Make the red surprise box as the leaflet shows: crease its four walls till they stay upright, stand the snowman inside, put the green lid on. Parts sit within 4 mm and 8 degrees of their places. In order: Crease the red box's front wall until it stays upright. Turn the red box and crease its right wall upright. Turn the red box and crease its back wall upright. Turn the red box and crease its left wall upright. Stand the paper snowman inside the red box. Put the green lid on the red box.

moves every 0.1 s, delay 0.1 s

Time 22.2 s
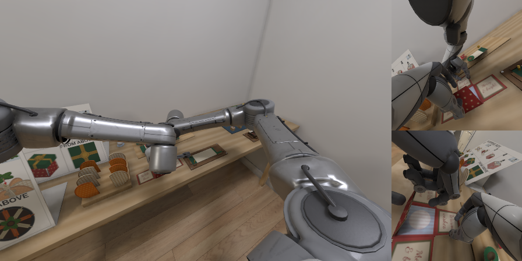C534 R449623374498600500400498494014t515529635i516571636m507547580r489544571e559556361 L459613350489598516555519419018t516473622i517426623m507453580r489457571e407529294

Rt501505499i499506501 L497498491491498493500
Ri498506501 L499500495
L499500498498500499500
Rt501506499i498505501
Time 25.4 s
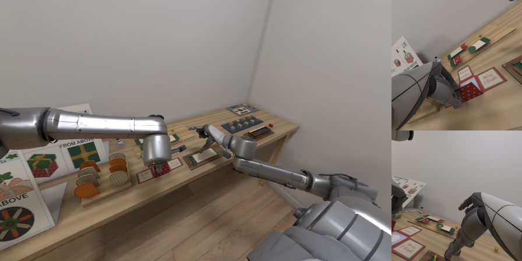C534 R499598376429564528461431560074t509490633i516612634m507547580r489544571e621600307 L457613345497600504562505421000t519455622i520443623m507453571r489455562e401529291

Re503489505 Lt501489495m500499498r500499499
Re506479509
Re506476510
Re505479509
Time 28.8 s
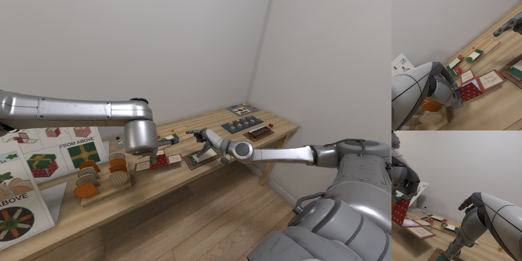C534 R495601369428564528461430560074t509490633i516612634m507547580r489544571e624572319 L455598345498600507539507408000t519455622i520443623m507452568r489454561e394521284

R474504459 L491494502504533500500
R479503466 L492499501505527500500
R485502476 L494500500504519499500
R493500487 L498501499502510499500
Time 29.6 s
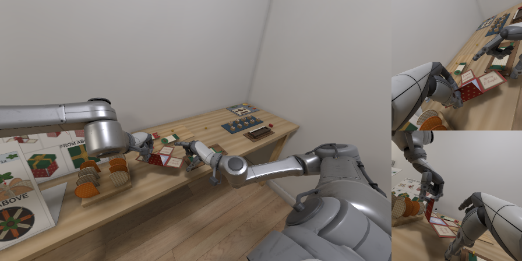C534 R485603352428564528461430560074t509490633i516612634m507547580r489544571e617580325 L452596347502599514492514401000t519455622i520443623m507452568r489454561e377523271

hold
hold
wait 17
Li501510495r500499499
hold
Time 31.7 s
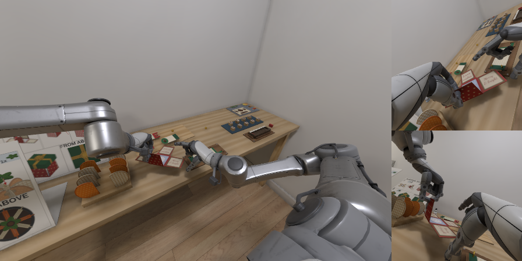C534 R484603352428564528461431560074t509490633i516612634m507547580r489544571e617580325 L452596347503599514493514401000t519455622i520443623m507452568r489454561e377523271

hold
R492500498
R484500498e484509513
R481500500e482510515
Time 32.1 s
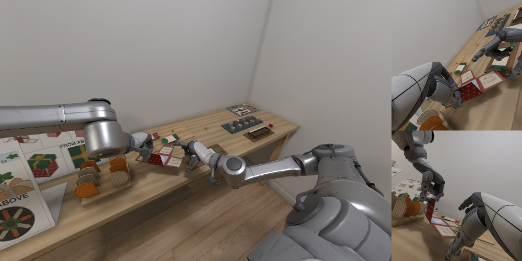C534 R482603352428564527461431560074t509490633i516612634m507547580r489544571e616582326 L452596347502599514493514401000t519455622i519443623m507452568r489453560e377523271

R484499501e484509512 L499500499
R491498502e491505507 L500505499
R496498502e496502503 L500510499500501500500
R499500502 L500514499
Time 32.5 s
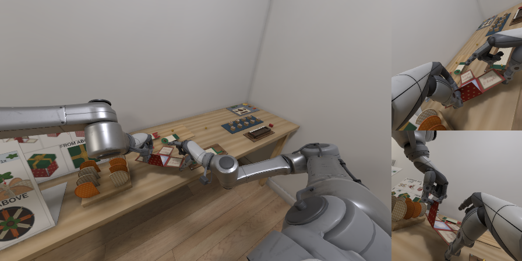C534 R477603353428564528461430560074t509490633i516612634m507547580r489544571e610585331 L452597347503599514493514401000t519455622i519443623m507452568r489453560e377523271

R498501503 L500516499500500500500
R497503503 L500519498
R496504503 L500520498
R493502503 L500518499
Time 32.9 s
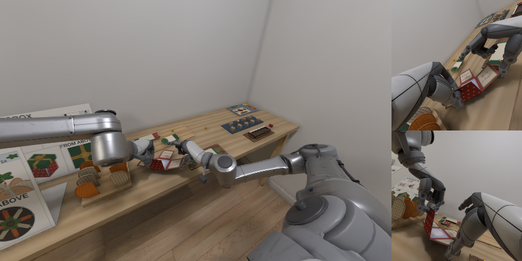C534 R476604355428564527461431560074t509490633i516612634m507547580r489544571e609586331 L452605347503599514492514401000t519455622i519443623m507452568r489453560e377528273

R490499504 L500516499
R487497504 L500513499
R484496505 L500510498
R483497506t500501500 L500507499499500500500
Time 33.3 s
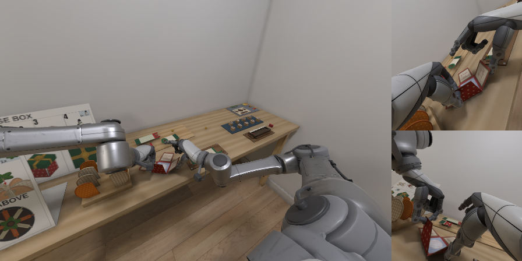C534 R471604357428564527461431560074t509490633i516612634m507547580r489544571e605588333 L452612347503599514492514401000t519455622i519443623m507452568r489453560e377533275

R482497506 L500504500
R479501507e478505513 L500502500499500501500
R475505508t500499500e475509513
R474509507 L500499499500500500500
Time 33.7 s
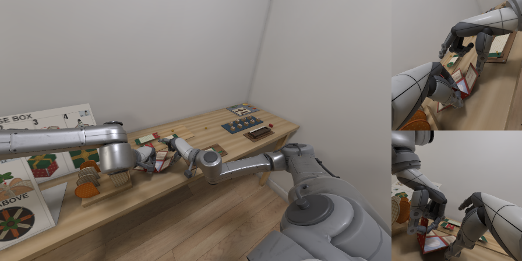C534 R463605361428564527461430560073t509490633i516612634m507547580r489544571e597591338 L452614347502599512492512401000t519455622i519443624m507452568r489453560e378535276

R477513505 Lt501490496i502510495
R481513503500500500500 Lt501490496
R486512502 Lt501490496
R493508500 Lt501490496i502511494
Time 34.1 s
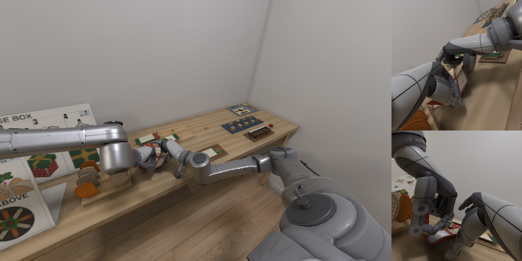C534 R454610363428564527461431560074t509489633i516612634m507547580r489544571e588597340 L453614347502599512492512401000t519454622i520443624m507452568r489453560e378534276

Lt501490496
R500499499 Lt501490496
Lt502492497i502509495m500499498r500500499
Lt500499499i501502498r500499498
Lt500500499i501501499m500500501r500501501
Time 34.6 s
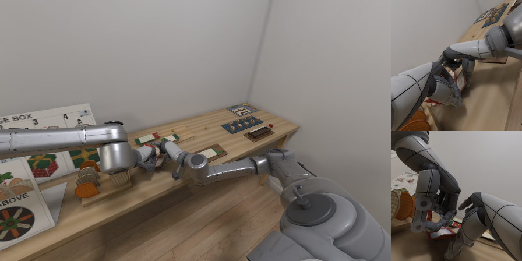C534 R453612363428564527461431560074t509489633i516612634m507547580r489544571e586599340 L453614347502599512492512401000t519454622i520443624m507451567r489453559e378534276

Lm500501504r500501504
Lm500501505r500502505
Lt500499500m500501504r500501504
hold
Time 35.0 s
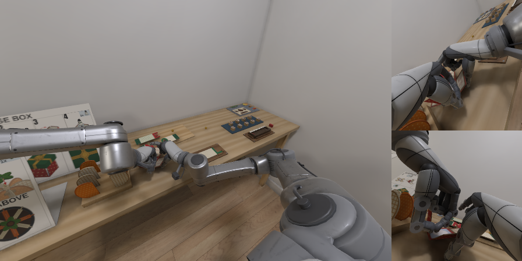C534 R453612363428564527461431560074t509489633i516612634m507547580r489544571e586599340 L453614347502599512492512401000t519456621i520443624m507452571r489454563e378534276

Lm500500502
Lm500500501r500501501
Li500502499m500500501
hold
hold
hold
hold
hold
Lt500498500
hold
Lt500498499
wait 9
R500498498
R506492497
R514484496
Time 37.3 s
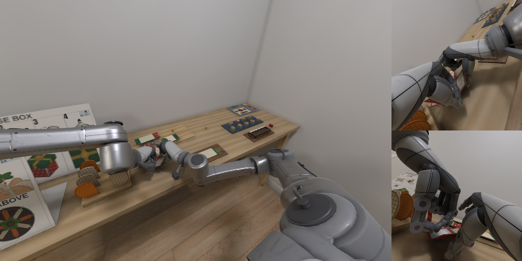C534 R453611363428564527461431560074t509490633i516612634m507547580r489544571e586599340 L453614347502599512492512401000t519455621i520442624m507453573r489456565e378534276

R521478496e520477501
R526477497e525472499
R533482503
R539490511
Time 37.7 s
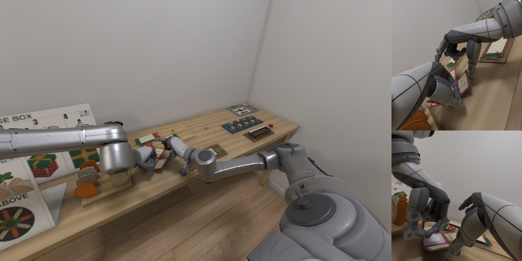C534 R461604362428564527461431560074t509490633i516612634m507547580r489544571e594591340 L453614347502599512492512401000t519455621i520442624m507453573r489456565e378534276

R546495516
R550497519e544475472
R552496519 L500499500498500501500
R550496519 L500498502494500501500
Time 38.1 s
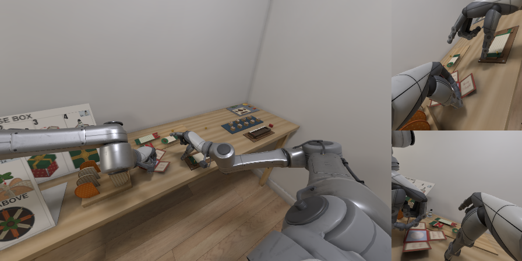C534 R480601369428564527461431560074t509490633i516612634m507547580r489544571e612580330 L452614347502599512492512401000t519455621i520442624m507453573r489456565e378535276

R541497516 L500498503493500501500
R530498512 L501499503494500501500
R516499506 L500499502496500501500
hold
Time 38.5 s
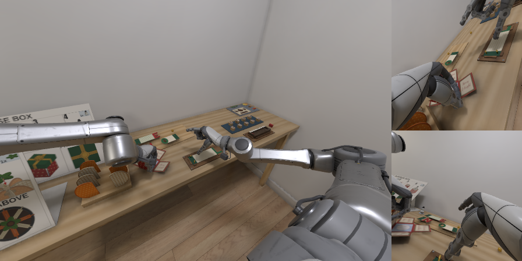C534 R498600376429565527460431560074t509490633i516612634m507547580r489544571e624578317 L452614348500600504492504400000t519456621i520442624m507453573r489456565e381532278

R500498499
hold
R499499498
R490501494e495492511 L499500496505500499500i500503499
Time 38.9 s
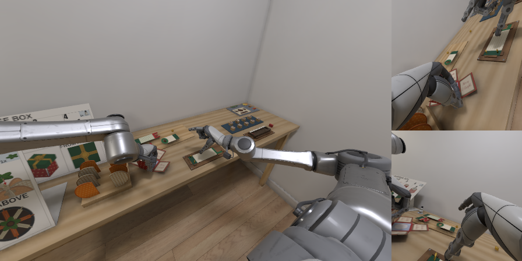C534 R500600376429564527461431560074t509490633i516612634m507547580r489544571e625580315 L452613349500600502492502400000t519456621i520442624m507453573r489456565e381532278

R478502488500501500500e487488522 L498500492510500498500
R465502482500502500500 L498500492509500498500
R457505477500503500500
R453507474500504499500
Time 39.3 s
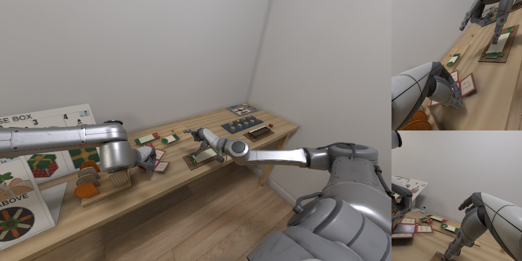C534 R491601372429564528462431561074t509490633i516612634m507547580r489544571e620577323 L452614347502599512492512401000t519456622i520443624m507453573r489456565e378534276

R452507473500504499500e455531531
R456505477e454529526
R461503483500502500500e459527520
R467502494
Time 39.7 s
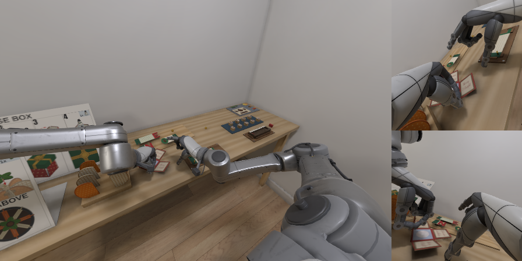C534 R471604362430564532465431563074t509490633i516612634m507547580r489544571e603588335 L452614347502599512492512401000t519456622i520443624m507453573r489456565e378534276

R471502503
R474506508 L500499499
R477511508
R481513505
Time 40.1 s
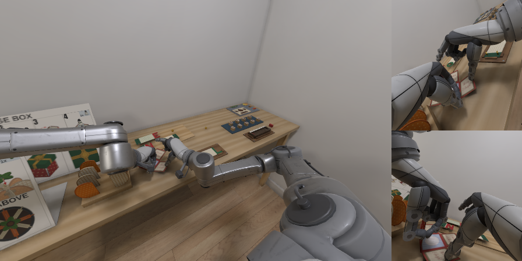C534 R458606363431565532465431564074t509490633i516612634m507547580r489544571e589596340 L452614347502599512492512401000t519456622i520443624m507453573r489456565e378534276

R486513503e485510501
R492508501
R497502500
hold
